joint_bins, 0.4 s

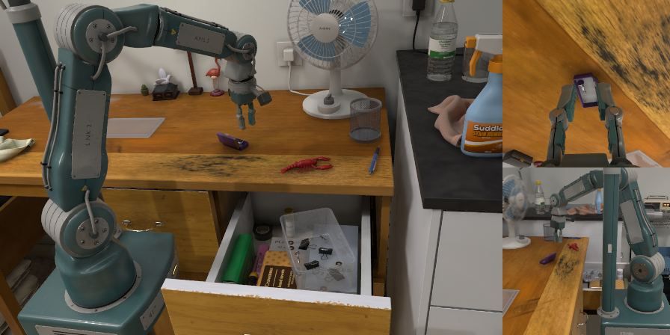R joints -56 15 100 4 62 -86, 279 406 1027, -3 6 -100, -64 -77 -3, 20. Camera 559 -594 1514, -23 82 -51, 97 21 -11

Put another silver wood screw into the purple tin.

179 110 154 162 108 106 73
